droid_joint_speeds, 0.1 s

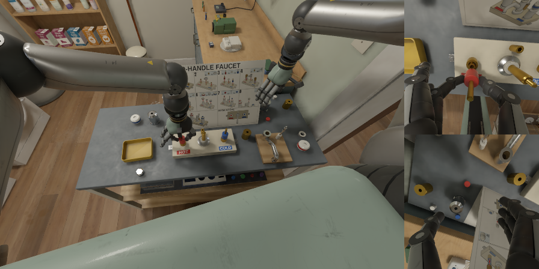R joints 115 57 -130 85 -73 15 6, 543 -465 160, -1 0 -100, -34 94 0, 105, tips 0 -63 146, 23 60 147, 0 60 147, -23 60 147. L joints 99 2 -113 96 -69 6 -98, 465 -31 100, 1 3 -100, -18 -98 -3, 22, tips 0 21 145, 23 -82 144, 0 -19 146, -23 -82 144. Torso joints 758. Base. Head -16 58. Camera 122 -22 670, 51 -14 -85, -27 -96 0

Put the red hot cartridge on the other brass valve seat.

[0.00, 0.00, 0.00, 0.00, 0.00, 0.00, 0.00, 0.28, 0.000, 0.008, 0.009, 0.000, -0.044, 0.008, 0.000, -0.034, 0.009, 0.000, -0.038, 0.009, 0.00, -0.02, 0.00, -0.04, 0.00, -0.06, 0.07, 0.94, 0.000, 0.000, 0.000, 0.000, 0.000, 0.000, 0.000, 0.000, 0.000, 0.000, 0.000, 0.000, 0.000, 0.000, 0.000, 0.00, 0.00, 0.00]
